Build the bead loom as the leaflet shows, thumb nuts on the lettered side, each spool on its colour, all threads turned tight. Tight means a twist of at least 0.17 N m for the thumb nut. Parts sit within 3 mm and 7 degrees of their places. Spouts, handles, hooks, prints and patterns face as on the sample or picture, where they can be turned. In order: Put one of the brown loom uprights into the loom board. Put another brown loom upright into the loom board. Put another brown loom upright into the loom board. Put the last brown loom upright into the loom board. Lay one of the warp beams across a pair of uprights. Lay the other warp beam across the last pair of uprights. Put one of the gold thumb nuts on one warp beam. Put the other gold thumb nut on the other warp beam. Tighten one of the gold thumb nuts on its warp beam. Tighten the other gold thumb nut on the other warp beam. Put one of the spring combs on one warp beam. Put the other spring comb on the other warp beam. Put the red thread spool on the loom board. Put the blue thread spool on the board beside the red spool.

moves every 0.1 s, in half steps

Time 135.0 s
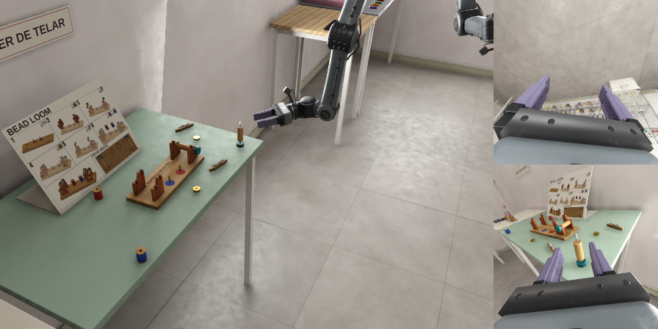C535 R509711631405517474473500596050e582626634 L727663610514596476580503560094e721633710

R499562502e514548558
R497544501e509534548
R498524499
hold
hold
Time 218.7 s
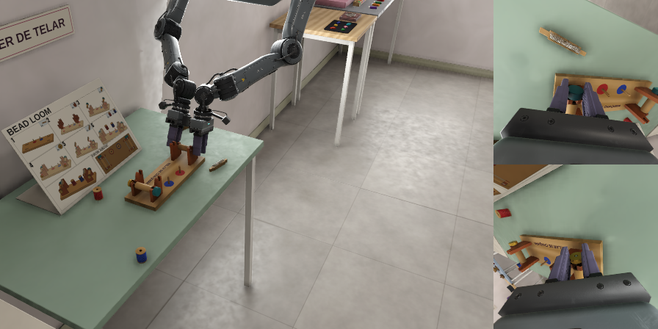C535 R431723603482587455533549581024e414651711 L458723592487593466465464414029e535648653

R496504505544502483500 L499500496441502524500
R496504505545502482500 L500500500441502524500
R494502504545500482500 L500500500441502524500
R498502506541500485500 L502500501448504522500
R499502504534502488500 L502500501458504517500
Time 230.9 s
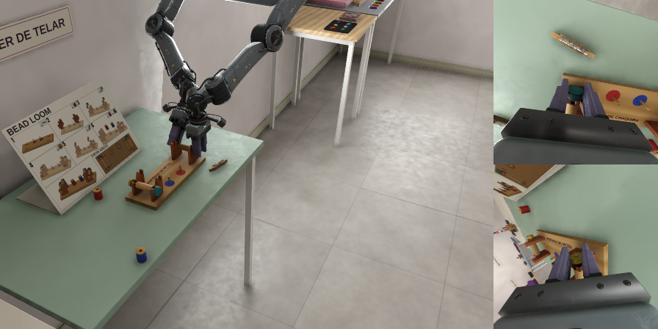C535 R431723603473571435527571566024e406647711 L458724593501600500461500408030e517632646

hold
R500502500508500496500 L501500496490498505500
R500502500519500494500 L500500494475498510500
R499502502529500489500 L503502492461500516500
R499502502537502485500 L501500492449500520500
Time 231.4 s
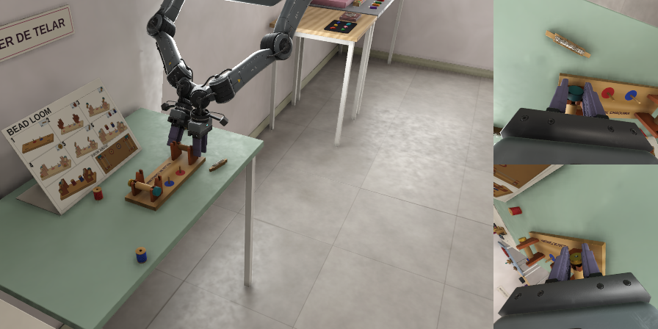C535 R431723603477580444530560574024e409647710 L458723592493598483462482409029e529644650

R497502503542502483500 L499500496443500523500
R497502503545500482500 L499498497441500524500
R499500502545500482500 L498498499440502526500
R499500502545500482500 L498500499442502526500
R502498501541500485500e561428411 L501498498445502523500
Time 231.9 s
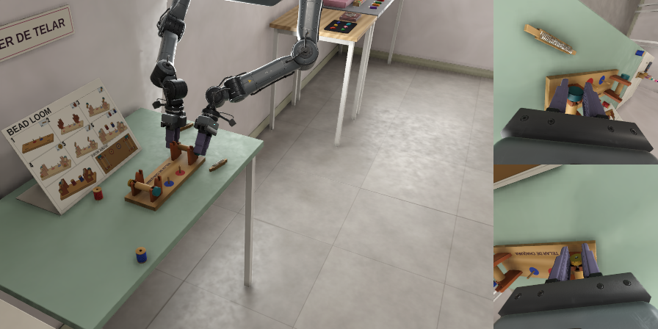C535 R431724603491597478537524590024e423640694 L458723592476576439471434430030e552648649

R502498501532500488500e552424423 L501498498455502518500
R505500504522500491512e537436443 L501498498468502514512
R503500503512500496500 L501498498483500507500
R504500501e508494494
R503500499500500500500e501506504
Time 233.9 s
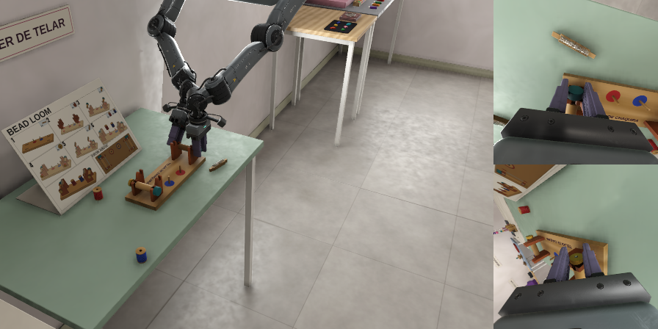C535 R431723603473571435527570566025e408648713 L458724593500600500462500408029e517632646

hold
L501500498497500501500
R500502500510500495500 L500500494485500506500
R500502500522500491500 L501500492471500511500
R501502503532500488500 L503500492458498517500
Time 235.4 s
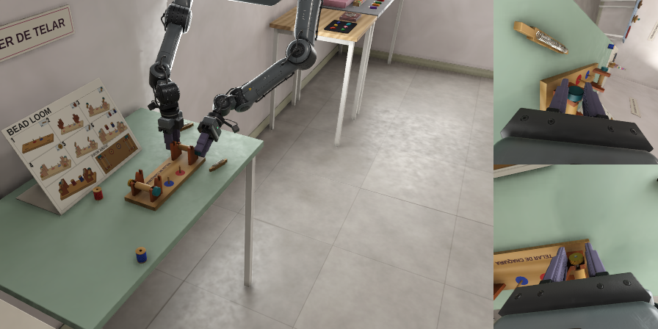C535 R432724604501600500538499593036e432628682 L458723591467550420481414453029e549648650

hold
hold
hold
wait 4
R496498494485500507500 L503500499498500499490
R494500494470500513500e454572565 L503500499498500499490
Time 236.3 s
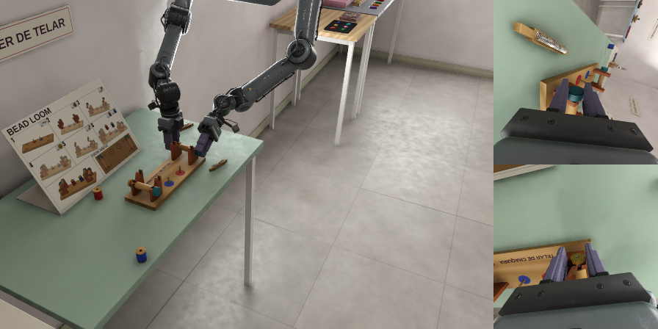C535 R431723603497600495538505592036e429631685 L458723591467550420480414454029e549648650

R501506504465500515500e445580585 L499500502500500500490
R504502501461500516500
R503500499454500518500
R499498496446500521500
R503498499445498523500
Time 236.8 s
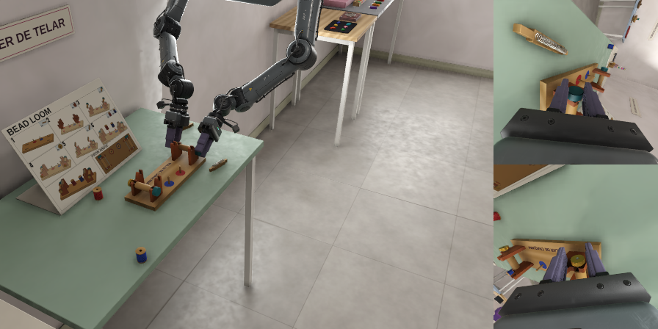C535 R431724603481588456534548581036e413647707 L458723591467550420480414454029e549648649

R503498499453498520500
R499496497466500513483
R499496497481500506500
hold
hold
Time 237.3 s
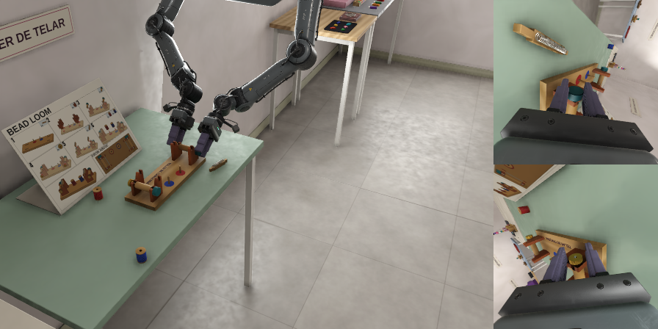C535 R431723603473571435527570566030e406647711 L458723591467550420480414454028e549648649

hold
hold
R500502500504500499500
R500502500517500493495
R500504500532500488500
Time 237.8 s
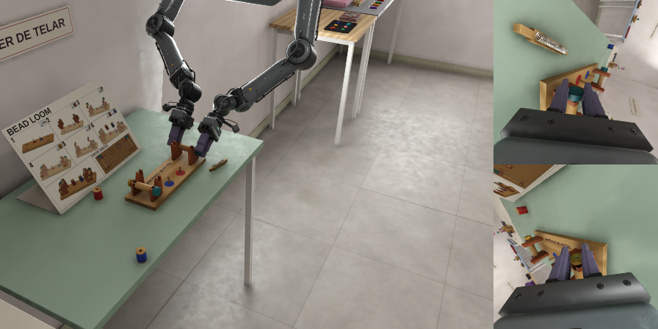C535 R431723603475575439529566569023e407647711 L458723591467550420480414454028e549648649

R497504501545500482500
R499502504550500479500 L500500500500500500500
R499502504545502482500
R501502504532502488500
R501502503517500493500
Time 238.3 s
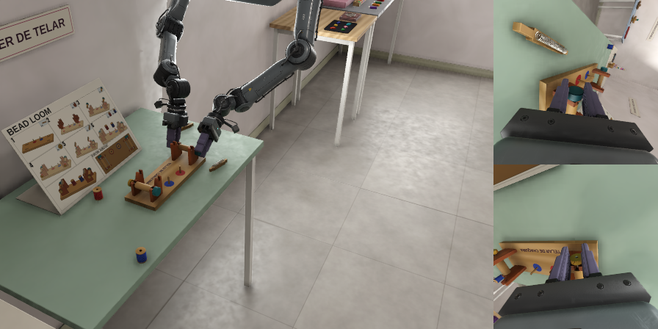C535 R431724603489596473536529588023e420644699 L458723591467550420481413454028e549649650

hold
R499500502
R499500502499500502500
hold
hold
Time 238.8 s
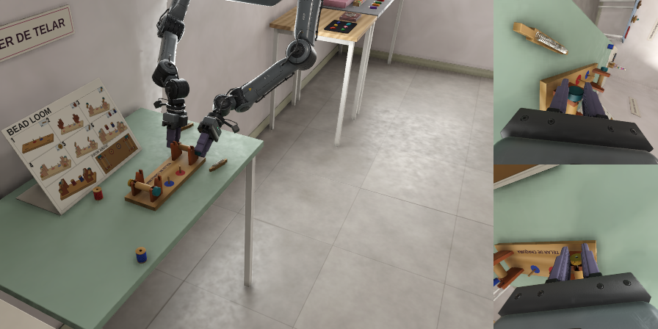C535 R431724604489596475537527589023e420644698 L458723591467550420481413454028e549648649

R498502499515500494500
R497502501527500488500
R497500501529502489500
R496500501527502490500e547420425
R501500503522500491500
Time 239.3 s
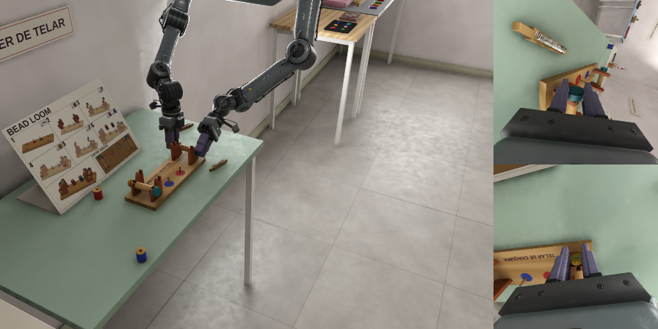C535 R431724604497600493538508592023e429630683 L458723591467550420481413454028e549648650

R502500505512500496500
hold
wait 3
R500500500500498500512
hold
hold
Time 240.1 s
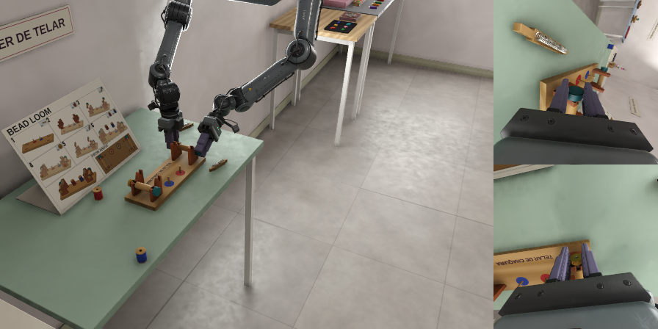C535 R432724604500600500538500592023e432624679 L458723591467550420481413454028e549648650

hold
hold
R500500500
R494498494492502504500
R493496491482502509500
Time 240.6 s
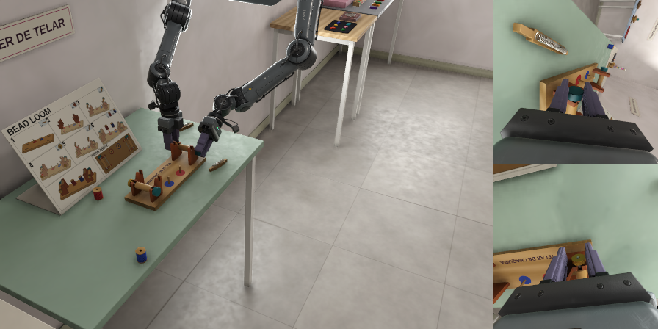C535 R431723603498600496539505592035e431625680 L458723591467550420481413454028e549648650

R498500499475500512500e445562555
R504504506468498512500
R505504504466498513500
R503500499463500515500
R502496494456500517500
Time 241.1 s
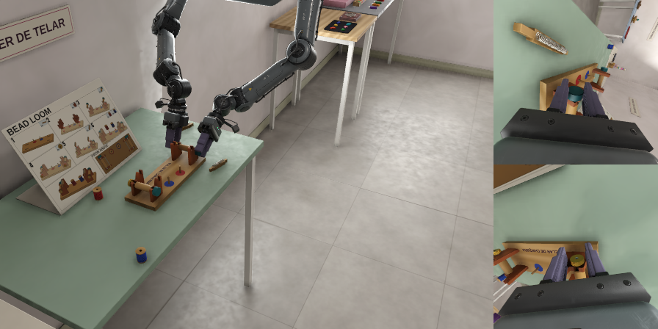C535 R431724603484592465535538585035e415642699 L458723591467550420481413454028e549648649

R501498496447500520500
R503500499449498520500
R501498498458498517484
R498494495473500510500
hold
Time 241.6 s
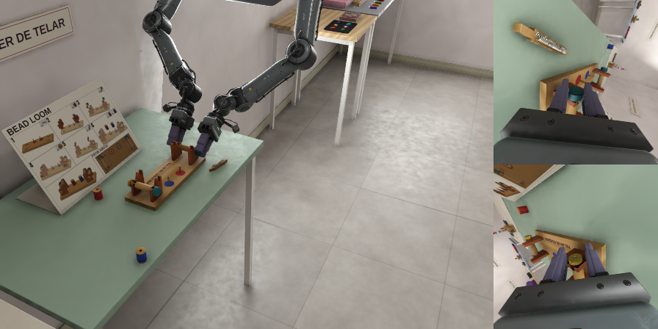C535 R431723603473571435527570566035e404643708 L458723591467550420481413454028e549648649

R499498497497500501500
hold
hold
hold
R500502500510500495500
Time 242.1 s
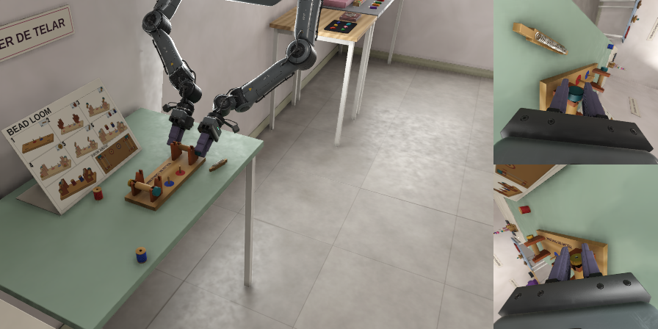C535 R431723603473571435527570566024e404643708 L458723591467550420481413454028e549648649

R502502501524500491495
R499502502539500486500
R499502502550500479500
R499502504550500479500
R501502504539502484500
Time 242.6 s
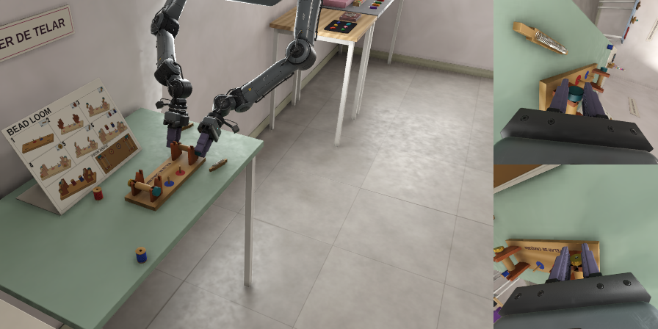C535 R431724603487594468535534587023e414643701 L458723591467550420481413454028e549649650

R502500505524502491500
R501500503510500497500
hold
hold
hold
R498500499515500494500
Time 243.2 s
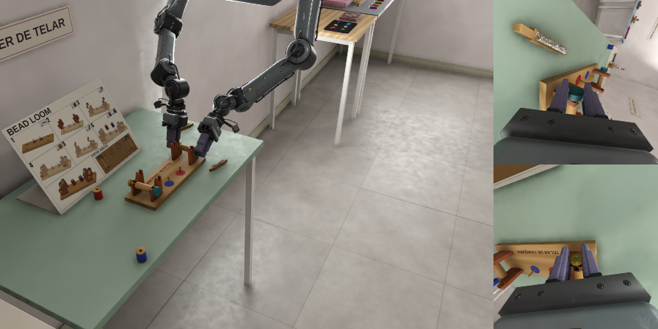C535 R431724604489596475537527589023e418640695 L458723591467550420481413454028e549648650

R496500499527500488500
R497498497529502489500
R494496494525502490500e562416426
R501498503520500492500 Le503494492
R506500508512500496500
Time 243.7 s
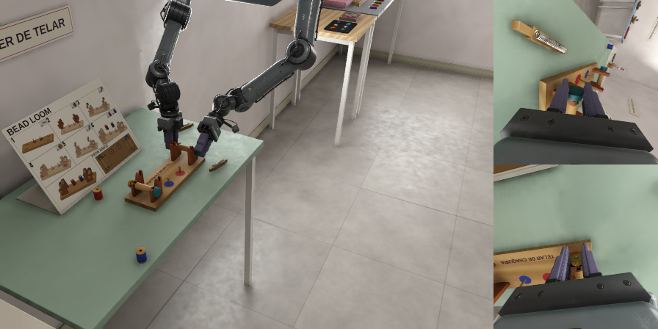C535 R431724603499600497538503592023e432623678 L458722591467550420482413454028e549648649

hold
hold
R502500501
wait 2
R502500501500498500512
hold
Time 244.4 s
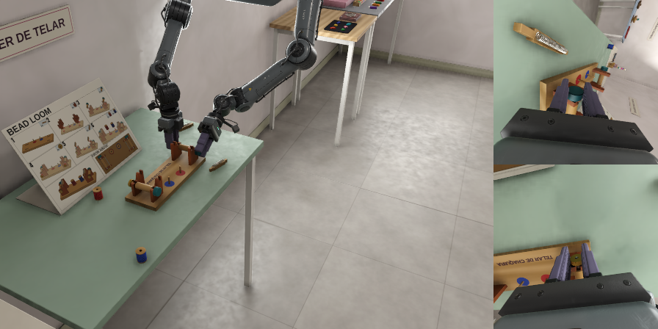C535 R431724604500600500538500592023e433622678 L458723591467550420481413454028e549648649

hold
hold
hold
hold
R493496491495502502500
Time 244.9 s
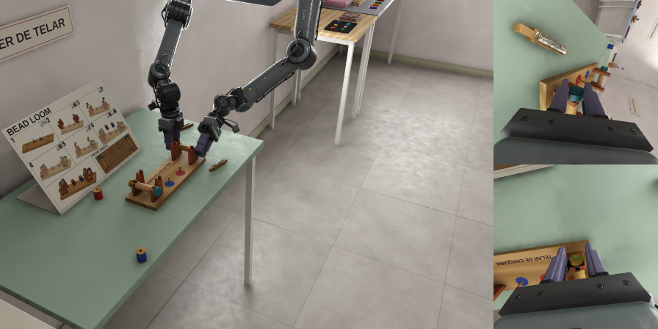C535 R432724604500600500538500593035e433622678 L458723591467550420481413454028e549648649

R494496492485502506500
R495498496480500508500
R502504507482500509500
R504506508478500509500
R503504503471498511500
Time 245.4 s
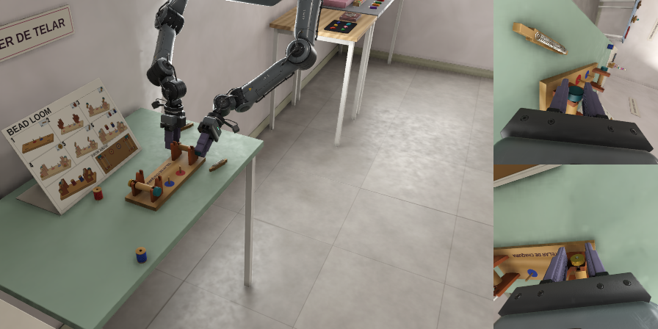C535 R431724603491598480537522590035e421633688 L458723591467550420481413454028e549648649

R500500500468498512500
R501498496463500515500
R500498494453500520500
R503498499449500520500
R502498501455500518500
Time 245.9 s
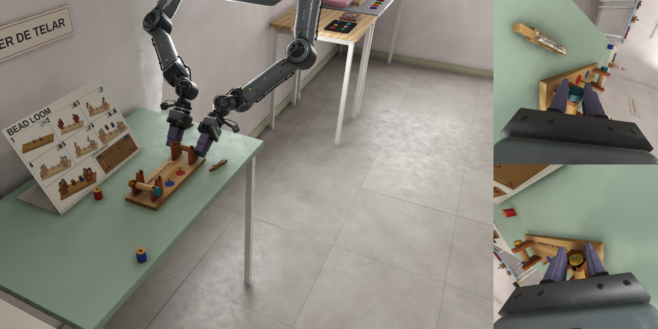C535 R431724603476579444530561573035e406642704 L458723591467550420481413454028e549648649

R500498500466500513484
hold
R497498497495500502500
hold
hold
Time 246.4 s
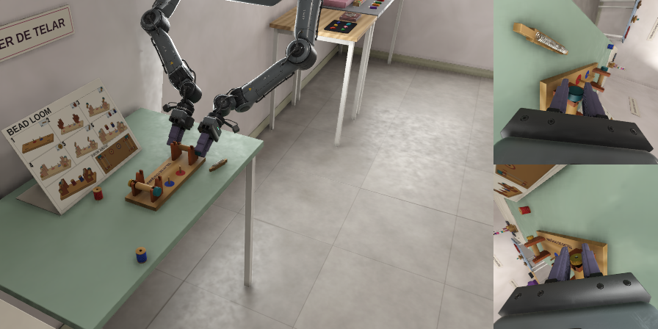C535 R431723603473571435527571565024e403641706 L458723591467550420481413454028e549648649

hold
R501502503505498498500
R501502503517498493494
R501504503530500487500
R499504502544500483500
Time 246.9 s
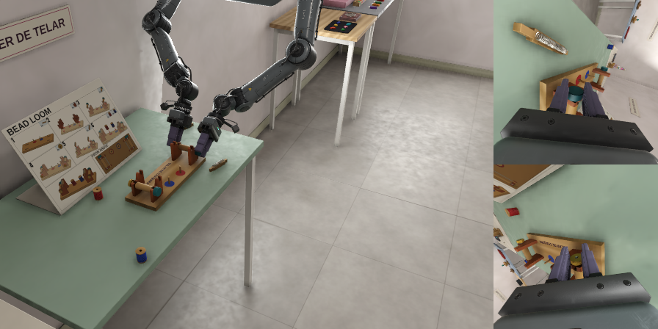C535 R431723603479583448531556576024e405642705 L458723591467550420481413454028e549648649

R499502502551500480500
R501502504545502482500
R502500505532502488500
R501500504517500493500
R501500503
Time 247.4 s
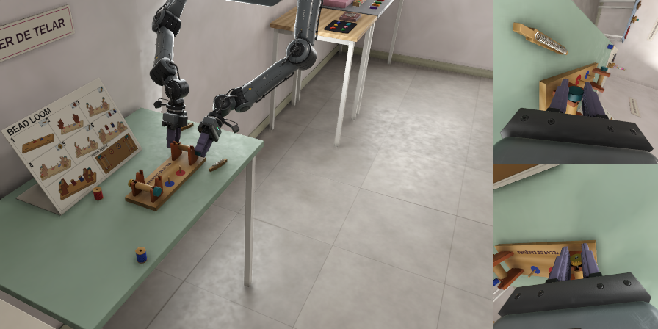C535 R431724603489596475537527589023e417638693 L458723591467550420481413454028e549648649

hold
hold
R500500500
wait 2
R498500499512500496500
R496500499527500490500
R495498496527500488500
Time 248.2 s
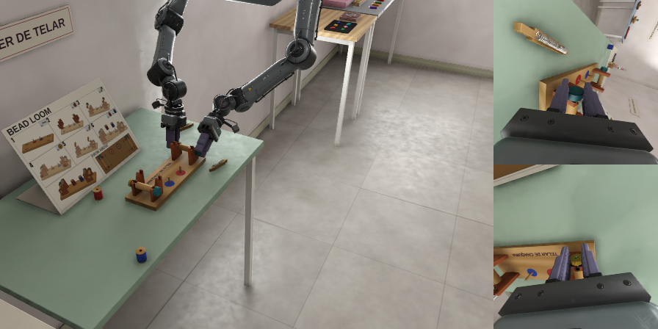C535 R431724603493599485537516591023e423632687 L458723591467550420481413454028e549648649

R498496495520502492500e563430439
R496496494517502495500e545450463
R502500505515500494500
R504502508510500497500e509488493
R502502505
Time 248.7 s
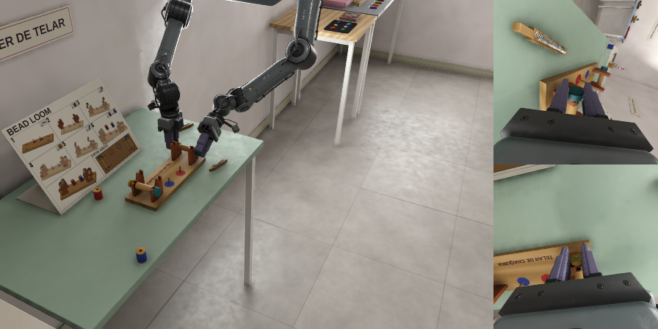C535 R431724604500600500538500592023e433621677 L458723591467550420481413454028e549648649

hold
hold
hold
R500500500500498500512
hold
hold
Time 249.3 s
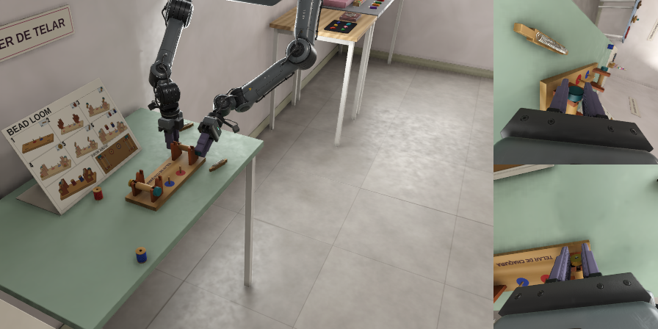C535 R432724604499600501538500592023e434620677 L458723591467550420481413454028e549648649

hold
hold
R500500500
R495496490492502504500e495504502
R495496490485502506500e486514510
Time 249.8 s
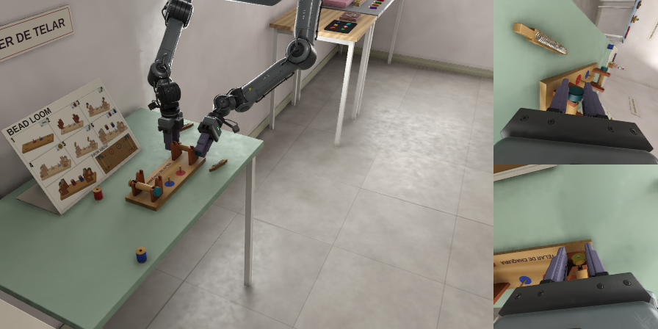C535 R431723603498600496538504592035e433621677 L458723591467550420481413454028e549648649

R495498496483500505500
R501502504485500506500
R502504507480500508500
R504504506473500510500e427556564
R501502503470498513500
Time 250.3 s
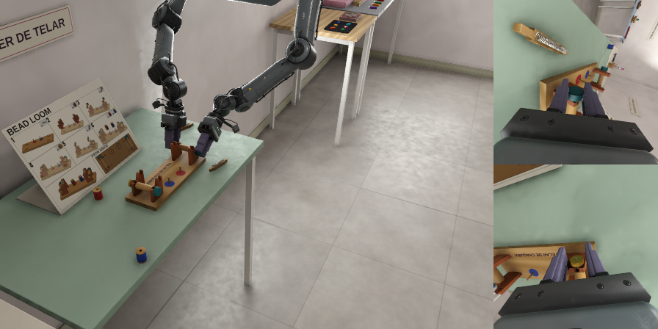C535 R431724604489597477537526589035e419633689 L458723591467550420481413454028e549648649

R503498497468498512500
R499498496461500516500
R500498494449500520500
R503498499450500521500
R500496500458500517484
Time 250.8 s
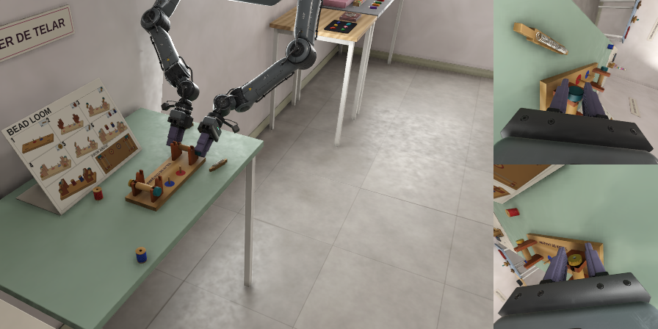C535 R431724603475577441529564571035e404639703 L458723591467550420481413454028e549648649

R499494496473500510500
R499498497
hold
hold
R499502502500498500500
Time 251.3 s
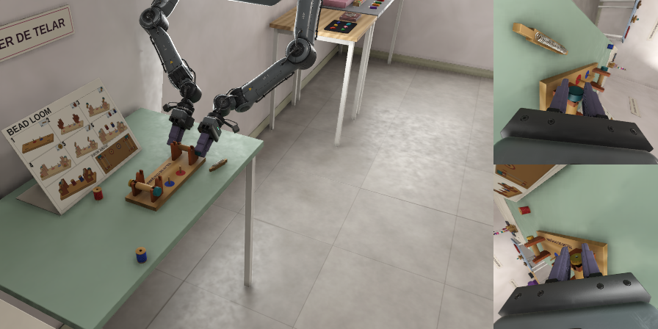C535 R431723603473571435527570565024e403639704 L458723591467550420480413454028e549648649

R499502502500498500494
R500504500510500497500
R500504500524500491500
R499504502539500484500
R499502502551500480500
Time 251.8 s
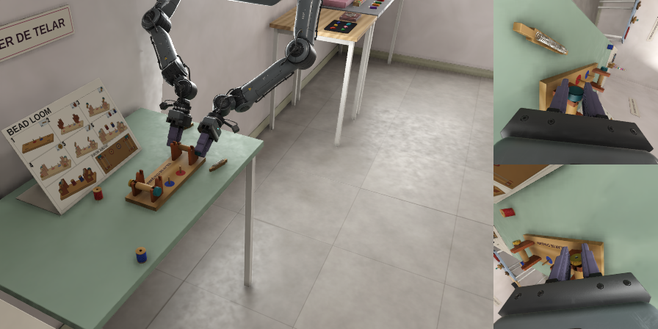C535 R431723603479583448531556577023e405639703 L458723591467550420481413454028e549648649

R501502504549500481500
R501502504538502483500
R501500504525502490500
R501500503510500497500
hold
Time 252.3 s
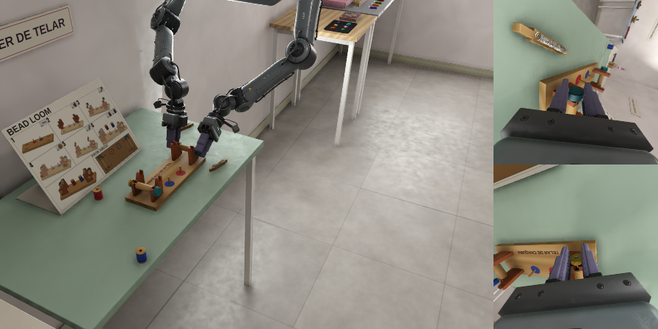C535 R431724603490596475537527589023e417635692 L458723591467550420481413454028e549648649

hold
hold
R498500499514500496500
R496500499527500490500
R496498494525502490500e572436432
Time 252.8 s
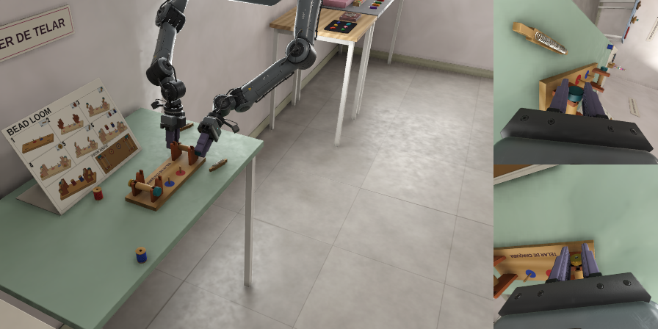C535 R431724603495599487537514592023e423630685 L458723591467550420481413454028e549648649

R499498497520502492500e568440445
R496496492514500496500e546454465
R501498503515500494500
R503500510513502494500
R502502505505500498500
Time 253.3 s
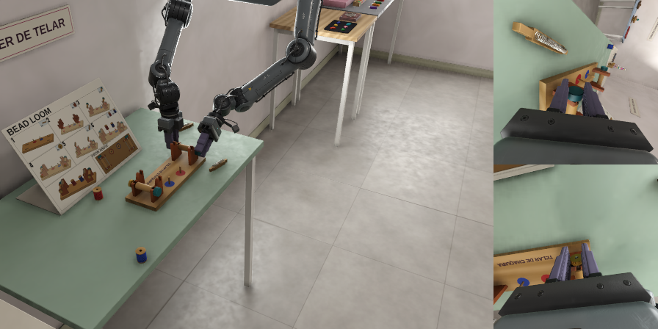C535 R432724604500600501539499592023e433621677 L458723591467550420481413454028e549648649

R501502503e501496496
Re501494496
hold
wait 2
R500500500500498500512
hold
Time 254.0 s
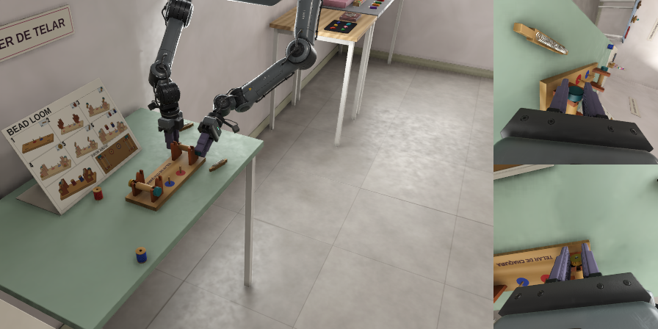C535 R432724604500600500538500592023e434620677 L458723591467550420481413454028e549648649

hold
hold
hold
R500500500500500500500
R495496490492500504500e498500499
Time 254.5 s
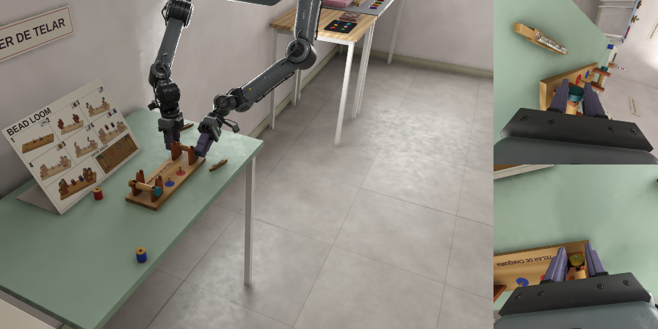C535 R432724604499600500538501592035e434620677 L458723591467550420481413454028e549648649

R497496490485500506500e495504502
R494496494485502506500e478518514
R498498499485502506500e457532527
R502504507483500507500
R504506508480498510500
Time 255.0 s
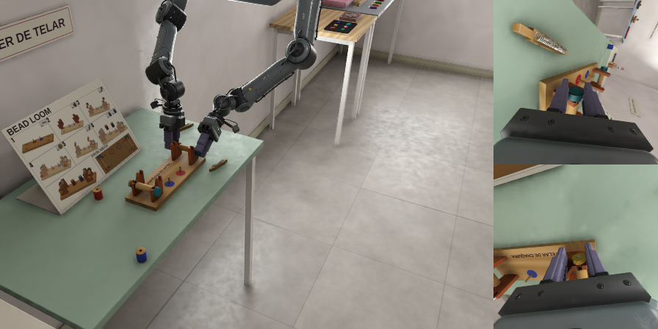C535 R431724603493598484537518591035e424627683 L458723591467550420481413454028e549648649

R502506507475500510500e430542556
R503500499471500511500
R499498496466500513500
R500496494454500518500
R501498498448498522500
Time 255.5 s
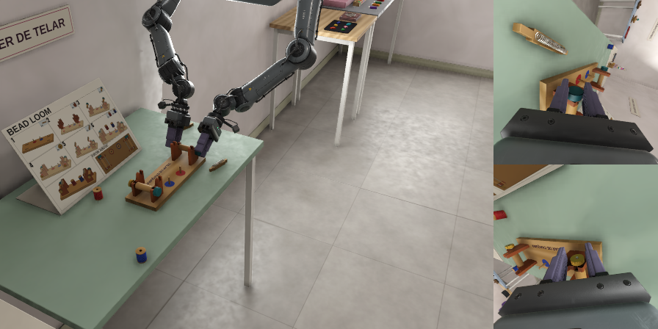C535 R431724603479585451532553579035e407636698 L458723591467550420481413454028e549648649

R502498501454498518500
R501496498466500513484
R499498497482500509500
hold
R499498497498500499500
